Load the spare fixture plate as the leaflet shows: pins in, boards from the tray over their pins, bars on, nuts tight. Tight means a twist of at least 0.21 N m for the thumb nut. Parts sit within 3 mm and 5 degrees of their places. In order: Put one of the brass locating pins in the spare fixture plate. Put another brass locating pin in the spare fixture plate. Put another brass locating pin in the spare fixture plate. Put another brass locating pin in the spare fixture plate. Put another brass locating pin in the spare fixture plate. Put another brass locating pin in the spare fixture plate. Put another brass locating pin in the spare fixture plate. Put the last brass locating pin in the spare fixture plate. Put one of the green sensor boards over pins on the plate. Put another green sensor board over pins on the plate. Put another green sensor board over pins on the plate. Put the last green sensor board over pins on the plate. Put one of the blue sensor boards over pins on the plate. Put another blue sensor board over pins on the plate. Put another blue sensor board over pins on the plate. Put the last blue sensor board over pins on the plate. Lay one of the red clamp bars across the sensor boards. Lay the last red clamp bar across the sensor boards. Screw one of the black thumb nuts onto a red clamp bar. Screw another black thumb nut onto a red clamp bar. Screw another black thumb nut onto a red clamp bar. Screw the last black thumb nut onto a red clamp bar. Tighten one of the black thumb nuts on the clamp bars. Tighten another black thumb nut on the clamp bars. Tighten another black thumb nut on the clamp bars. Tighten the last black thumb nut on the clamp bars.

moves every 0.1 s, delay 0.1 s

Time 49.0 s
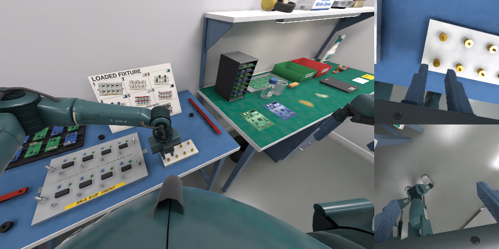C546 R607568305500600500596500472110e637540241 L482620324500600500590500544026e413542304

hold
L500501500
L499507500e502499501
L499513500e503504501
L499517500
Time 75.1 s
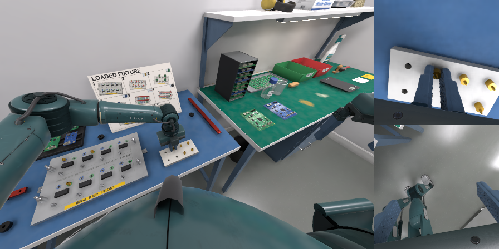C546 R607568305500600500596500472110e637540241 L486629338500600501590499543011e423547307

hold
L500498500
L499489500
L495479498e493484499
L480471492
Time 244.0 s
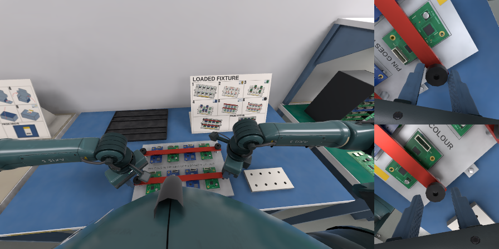C546 R540615306500600500545500589040e615554297 L457621298501600501441501420035e384552279

L500501500499466500500
L500501500
hold
hold
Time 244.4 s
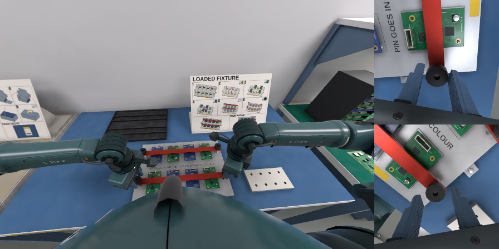C546 R540615306500600500545500589040e615554297 L457621298501600500478500403035e384555278

hold
hold
hold
L500500499
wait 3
R499502500
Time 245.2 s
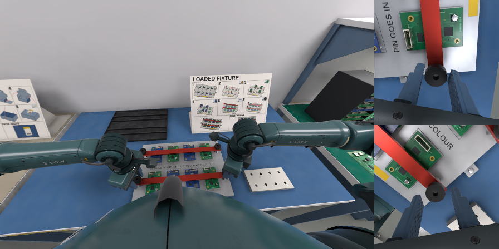C546 R540615306500600500545500589040e615554297 L457621298501600500477500403035e384555278

R499505500
R500509500499500500500
R500511500
R500509500
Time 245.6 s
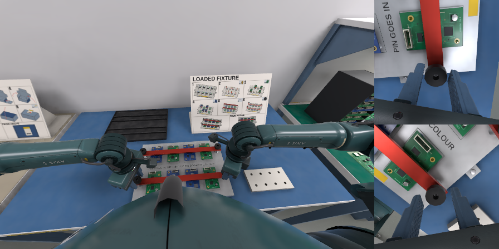C546 R540617306500600499545501589040e614555297 L457621298501600500477500403035e384555278

R500505500500500500460 L500500500500500500465
R500502500
L500500500
hold
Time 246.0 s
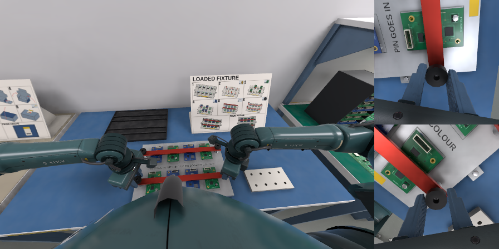C546 R540620305500600499545501589029e614557297 L457621298501600500477501403029e384555278

R500500501501504500500 L500500499500503500500
R500500501501523500500 L500500499500522500500e501493503
R500500501500544500500 L500500499500543500500
R500500501500553500500 L500500499500553500500
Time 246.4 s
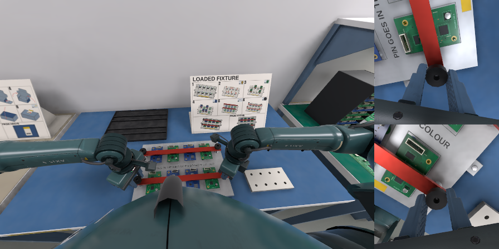C546 R540620305499600499565501576028e614557297 L457621298501600500456501410029e384554278

R500500501501555499500 L500500499500555500500
R500500501501555499500 L500500499500555500500e501491504
R500500501500555500500 L500500499500555500500
R500500501501555500500 L500500499500555500500
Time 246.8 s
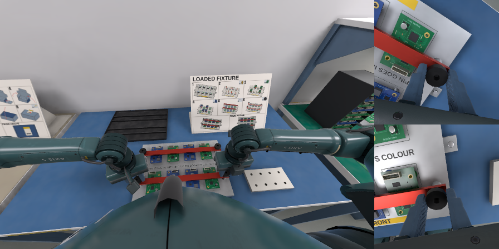C546 R540620305500600499599500514028e614561296 L457621298501600500408501462029e385551280

R500500501501556500500e500505498 L500500499499555500500e502491505
R500500501501555500500 L500500499499554500500
R500500501500555500500 L500500499500555500500
R500500501500555500500 L500500499500555500500e503492504
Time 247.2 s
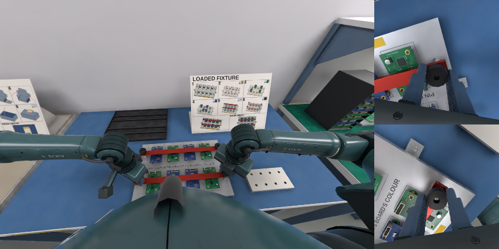C546 R540620305500600500569500428028e614563294 L457621298500600499414500551029e385547282

R500500501501555500500 L500500499499554500500
R500500501501555500500 L500500499499554500500
R500500501500555500500 L500500499499554500500e503489505
R500500501500555500500 L500500499499555500500
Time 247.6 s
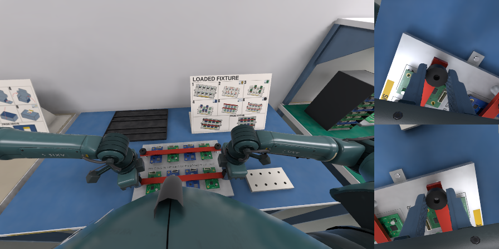C546 R540620305500600500493500400028e614567292 L457621298499600500479500598029e386544283

R500500501501555500500 L500500499499555500500
R500500501501555500500 L500500499499554500500
R500500501500555500500e498507497 L500500499499554500500e503490504
R500500501500555500500 L500500500499554500500
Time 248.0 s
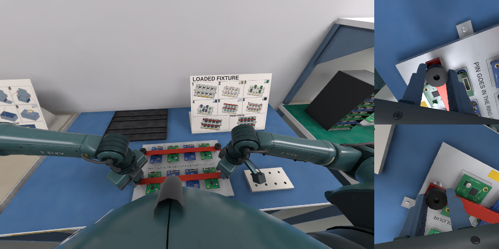C546 R540620305500600500421500439028e613571291 L456621298499600501558500581029e387541285

R500500501501555500500 L500500500499554500500
R500500501501555500500 L500500500499555500500e505490504
R500500501500554500500 L500500500500554501500
R500500501500555500500 L500500500500554501500
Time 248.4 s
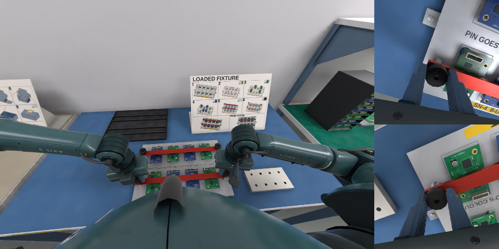C546 R540620305500600500402500517028e613575289 L456622298500600501599500512029e389536286

R500500501500555500500 L501500500500554500500
R500500501500555500500 L501500500500554500500e506490504
R499500501500555500500 L501500500500555501500
R499500501500555500500e495511496 L501500500500555500500
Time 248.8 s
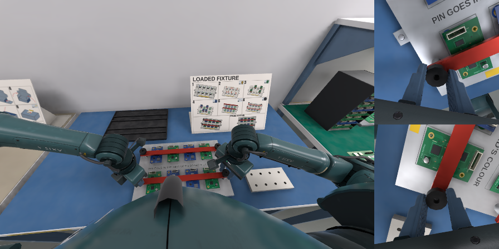C546 R540620305500600499447500585028e611580286 L457622298500600501576500436029e390532287

R499500501500551500500 L501500500500551500500
R499500501500531500500 L501500500500531500500
R499500501500511500500 L501500500500511500500
hold
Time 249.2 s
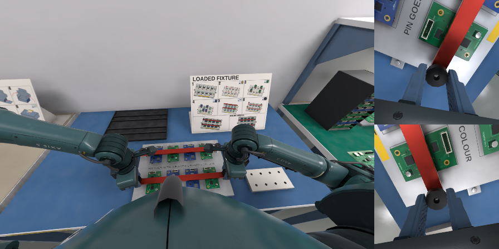C546 R540620305500600499502501600028e609584284 L456621298501600501529501404029e391529288

hold
R499500501500499500515 L501500500500499500514
R499500501500499500508 L501500500500499500507
hold
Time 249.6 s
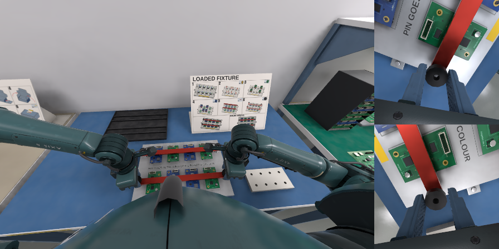C546 R540620306500600500504500600033e609584284 L456621298501600501527501404029e391529288

R500500499
R500500499500496500500 L500500500500496500500
R500500500500477500500 L500500500500477500500
R500500500500457500500 L499500500500456500500e497505498
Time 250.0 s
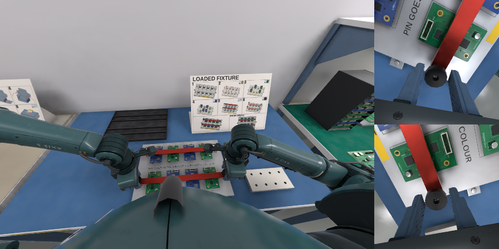C546 R540620305500600499497501600036e609584284 L457621298501600501534501406036e391529288

R500500500500448500500 L499500500500447500500
R500500500500446500500 L500500500500445500500
R500500500500446500500 L500500500500444500500
R500500500500446500500 L500500501500444500500
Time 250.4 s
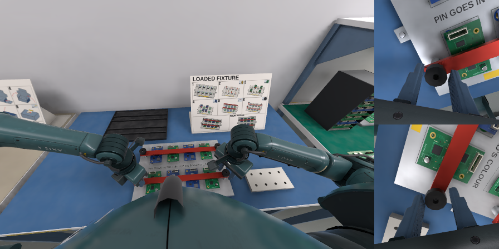C546 R540620306500600500427500569036e611579287 L457621298500600501591500458036e390533287

R501500500500446500500 L500500500500445500500e497506498
R501500500500446500500 L500500500500445500500
R500500500500447500500 L500500500500445500500
R500500500500447500500 L499500500500445501500
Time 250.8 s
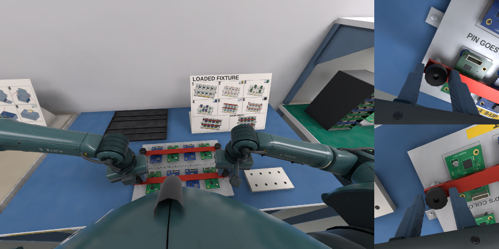C546 R540620306500600500400500494036e612574289 L457621298500600500592500540036e389536286

R500500500500446500500 L500500500500445500500
R500500500500446500500 L500500500501445500500e497506497
R500500500500446500500 L500500500501445500500
R500500500500446500500 L500500499500445500500
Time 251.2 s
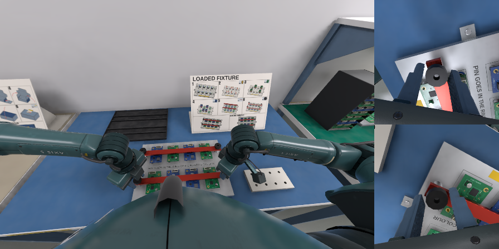C546 R540620306500600500436500423036e613570291 L456621298499600500532500595036e387540285

R500500500500447500500 L500501499500445500500
R500500500500447500500e500488505 L500501500500445500500e498507496
R500500500500446500500 L500500500500445500500
R500500500500446500500 L500500500500445500500
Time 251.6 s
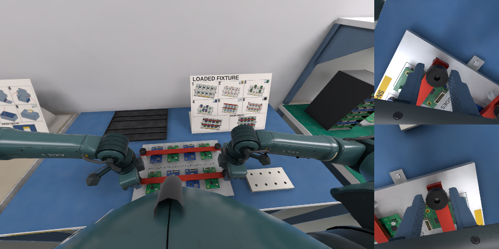C546 R540620306500600500512501401036e614567293 L457621298500600499451501587036e386545283

R500500500500446499500 L500500500500445500500e498508496
R500499500500447500500 L500500500500446500500
R500500500499446500500 L500500500500445500500
R500500500500446500500 L500500500500445501500e499506498
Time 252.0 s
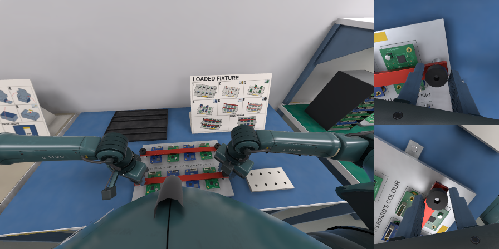C546 R540620306499600500581501441036e614563294 L457622298501600499402501522036e385548281

R500500500500446500500 L500500500500444501500
R501500500500446499500 L501500500500445500500
R500500500500446500500 L500500500501445500500
R500500500499447500500 L500500500500445501500e498507497
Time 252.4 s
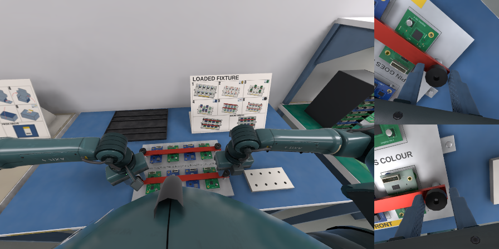C546 R540620306500600500600500509036e614560296 L457621298501600499413501451036e384552279

R500500501500447500500 L500500500500445500500
R500500500500449500464 L500500500500449500464
R500500499500468500500 L500500500500468500500e500503499
R500500500500489500500
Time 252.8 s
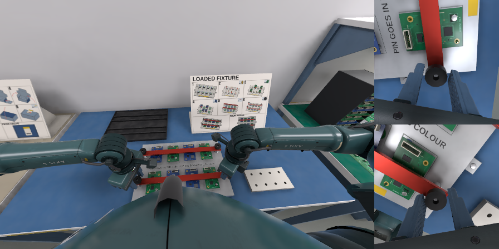C546 R540620305499600499558501581030e614557297 L457621298501600500482501402031e384555278

L499500499500498501500
R501500501500504499500 L499500499500504500500
R501500501500523499500 L500500499500524500500
R501500501501544500500 L500500499500544500500
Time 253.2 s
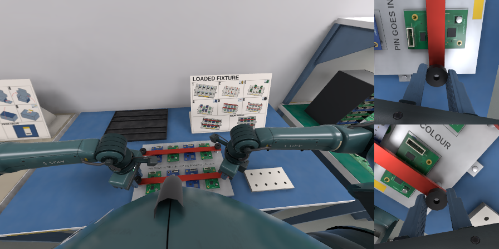C546 R540620305500600499560501580029e614557297 L457621298501600501479501402028e384555278

R501500501501553500500 L500500499500554500500e501490504
R500500501500554500500 L500500499500556500500
R500500501500555500500e500504498 L500500499499556500500
R500500501500555500500 L500500499499555500500
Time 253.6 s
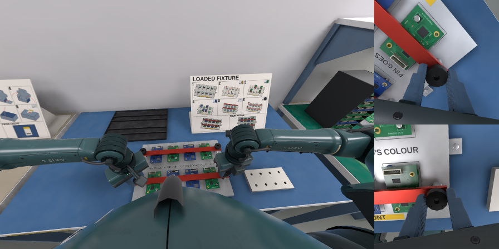C546 R540620305499600499599501514029e614560296 L457621298501600500415501447028e384552279

R500500500500554500500 L500500499500556500500
R500500501500554500500 L500500499500555500500e503491505
R500500501500554500500 L500500499500555500500
R500500501500554500500 L500500499499555500500
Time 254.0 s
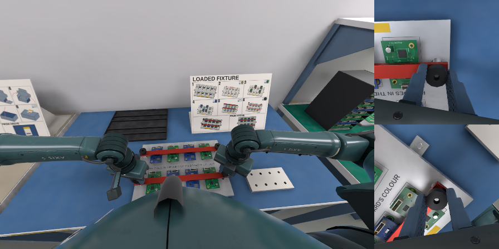C546 R540620305499600499584500445029e614563294 L457622298501600500401501517028e385549281

R500500501500554500500 L500500499499556500500e503491505
R500500501500554499500 L500500499500556500500
R500500501500553499500 L500500499500555500500
R500500501500554500500 L500500499499555500500e502491504
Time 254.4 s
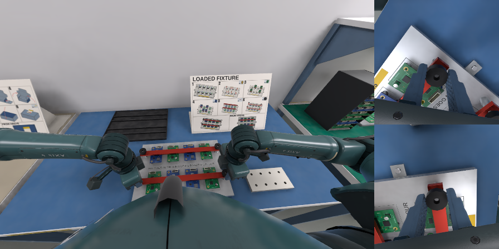C546 R540620305500600500507500400029e614566293 L456621298500600500456500590028e386545283

R500500501501554500500 L500500499499555500500
R500500501501554500500e498506498 L500500499499555500500
R499500501500553500500 L500500499499555500500e505490505
R500500501500554500500 L500500499499556500500
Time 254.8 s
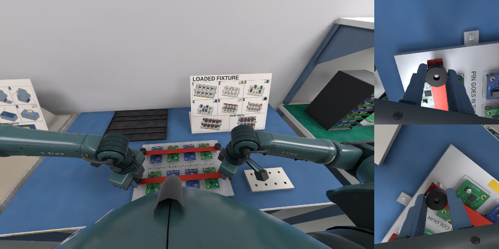C546 R540620305500600500433500426029e614570291 L456621298499600500537500593028e387542284

R500500501501554500500 L500500499499556500500
R500500501501554500500 L500500499499555500500
R500500501501554500500e499507497 L500500499500555500500e505489505
R500500501501554500500 L501500499500555501500
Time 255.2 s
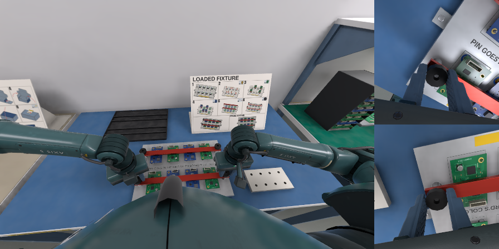C546 R540621305500600500400500499029e613574289 L456622298500600501594500535028e388538285

R500500501500553500500 L501500499499555501500
R500500501500554500500 L501500500499556500500
R500500501500554500500 L501500500500556500500e504491503
R500500501500553499500 L501500500500555500500
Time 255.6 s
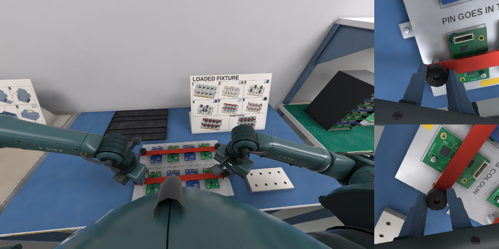C546 R540621305500600499431500572029e612577287 L456622298500600501588501453028e390534287

R500500501500554499500 L501500500500555500500e504490503
R500500501500551500500 L501500500500551500500
R500500501500531500500 L501500500500532500500
R500500501500511500500 L501500500500511500500
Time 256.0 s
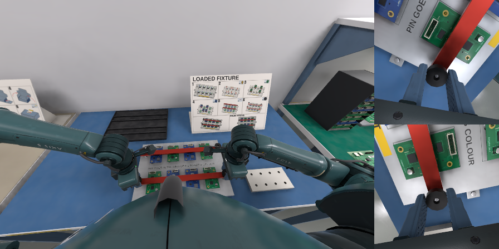C546 R540621305500600499498501600029e610583284 L457622298500600501531501405028e392530288

L501500500500502500500
hold
R500500501500499500514 L501500500500500500515
R500500501500499500507 L501500500500499500508
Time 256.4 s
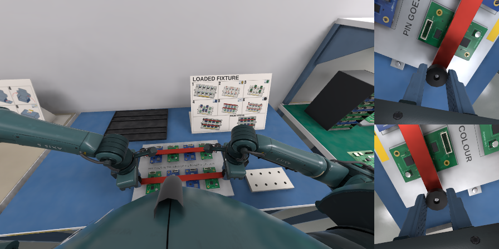C546 R540621305500600499503501600029e610583284 L457622298500600501526501404028e392529288

L500500500500499500500
hold
R499500499500496500500 L500500500500496500500
R500500499500477500500 L500500501500477500500e500502500
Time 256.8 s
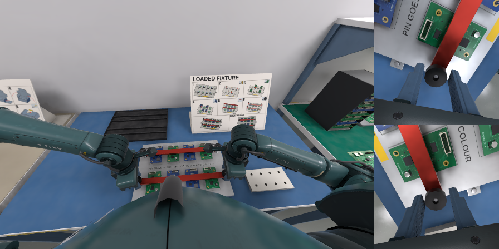C546 R540621306500600499501501600036e609583284 L457622298500600501528501404036e392529288

R500500500500456500500 L500500501500457500500
R500500500500446500500 L499500500500447500500
R500500500500445500500 L499500500500446500500
R500499500500445500500 L500500500500446500500e497507498
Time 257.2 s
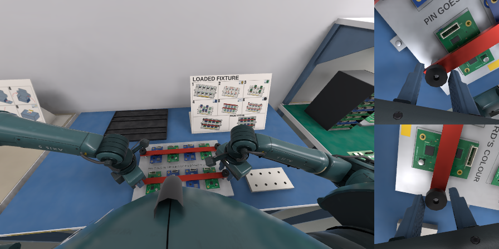C546 R540621305500600500441500580036e611580286 L456622298500600501579501439036e391532288

R501500500500445500500 L500500500501445500500
R500500500500445500500 L500501500500445500500
R500500500500446500500 L500500500500446500500
R500500500500446500500 L500500500500447500500
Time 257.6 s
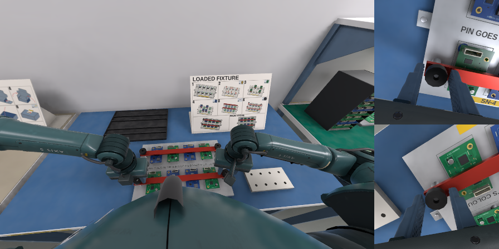C546 R540621306500600500400500510036e612575289 L456622298499600500598501518036e389536286

R500500500500445500500 L500500499500446500500e498506498
R500500500500445500500 L500500500500446500500
R500500500500445500500 L500500500500446500500
R500500500500446500500 L500500500501446500500
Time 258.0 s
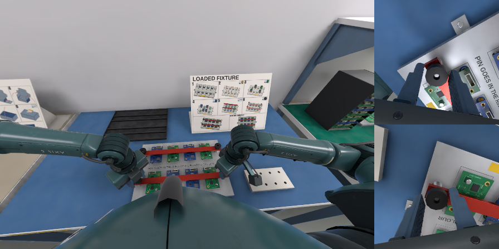C546 R540620306500600500419500441036e613571291 L457621298499600500562501578036e388539285

R500500500500446500500 L500500500501446500500
R500500500500445500500 L500500499500446500500e498506497
R500500500500445500500 L500500500500446500500
R500500500499445500500 L500500500500446500500
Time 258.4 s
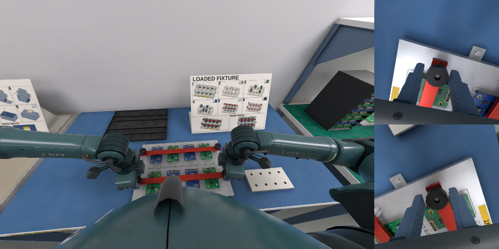C546 R540621305500600501499501400036e614567292 L457622298500600499476500597036e387544284

R500500500499445499500 L499501500500445500500
R500500501500445500500 L500500500500446500500e499507497
R500500500500445500500 L500500500500446501500
R501500499500446500500 L500500500500446501500
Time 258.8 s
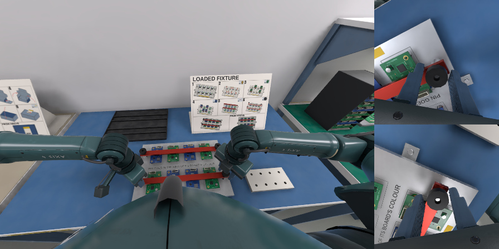C546 R540621306500600500574500433036e614564294 L457622298500600499412501547036e385547282

R500499500500445500500 L500500500501446500500
R500500500500445500500 L500500500501446500500e498506496
R500500500500445500500 L500500500500446500500
R500500501500445500500 L500500501500445500500
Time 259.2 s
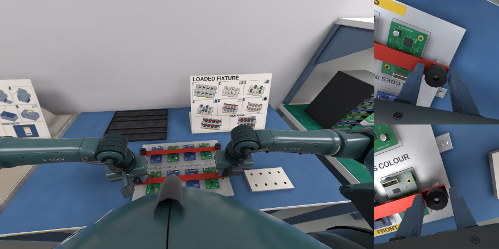C546 R540621305500600500600500509036e614561295 L457622298501600500405501468036e385551280

R500500500500445500500 L500501500500446500500e499507497
R500500500500445499500 L500500500500447500500
R501500500500449499464 L500500500500449500464
R500500500499468500500 L500500499500468500500
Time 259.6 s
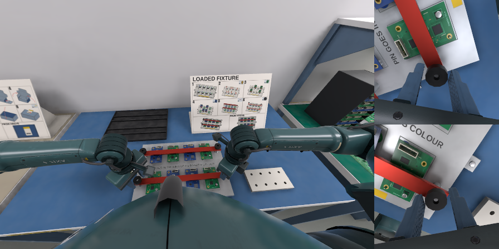C546 R540621306500600500560500580036e614558297 L457622298501600500458501409036e384554278

L500500500500489500500
hold
R501500501501504500500 L500500499500504500500
R501500501501523500500e502499499 L500500499500523500500
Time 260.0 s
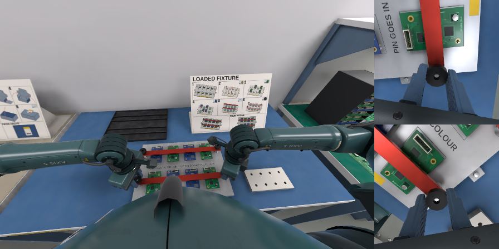C546 R540621305500600499545501589029e614557297 L457622298501600501476501403028e384556278

R501500501500544500500 L500500499500544500500e501491504
R501500501500554500500 L500500499500553500500
R501500501500556500500 L500500499500555500500
R500500501500557500500 L500500499500555500500e502492504
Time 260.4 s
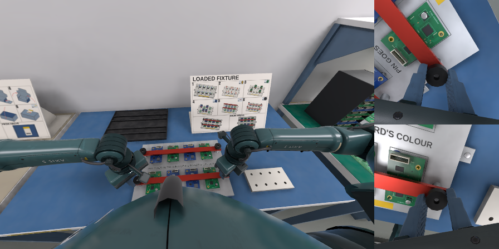C546 R540621305499600499589501546028e614558297 L457622298501600500423501436028e384553279

R500500501500557500500 L500500499500556500500
R500500501500556500500 L500500499500556500500
R500500501500555500500 L500500499499554500500e503489506
R500500501500555500500 L500500499499554500500
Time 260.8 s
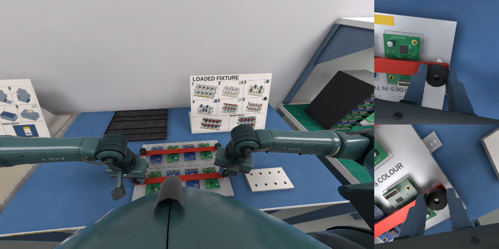C546 R540621305499600499596501473028e614562295 L457622298501600500400501504027e385550280

R500500501500555500500 L500500499500555500500
R500500501500555499500 L500500499500555500500
R500500501500555499500e498506499 L500500499500554501500e503491505
R500500501500555500500 L500500499500554501500
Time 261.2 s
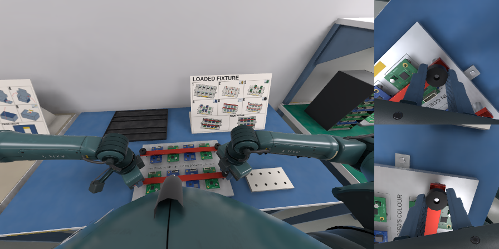C546 R540621305500600500535500406028e614565293 L457622298500600500443501582027e386546282

R500500501501555500500 L500500499499554500500
R500500501501554500500 L500500499500554500500e504489505
R500500501501555500500 L500500499500555500500
R500500501501555500500 L500500499500554501500
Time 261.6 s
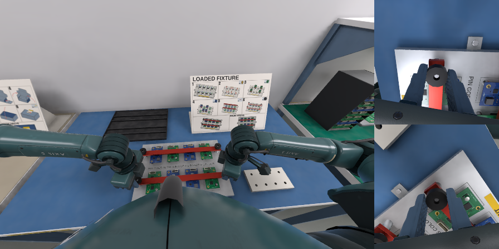C546 R540621305500600500464500407028e614568292 L457622298500600500512500599027e387542284

R500500501501555500500e498507496 L500500500500554501500
R500500501501555500500 L500500500500555500500
R500500501501555500500 L500500500499554500500
R500500501500555500500 L500500500499554500500e503490503
